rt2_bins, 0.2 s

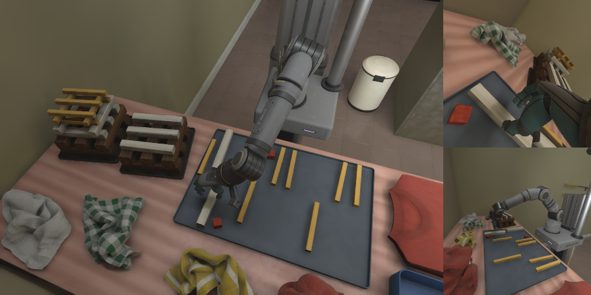R 564 -127 60, 0 0 -100, -1 -100 0, 37, tips 13 15 104, 17 64 105, 4 64 105. Base. Camera 904 56 790, -56 -23 -80, -34 94 -3

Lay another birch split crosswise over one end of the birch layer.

0 128 128 115 128 128 128 139 128 128 128 128 128 128 128 128 128 128 128 128
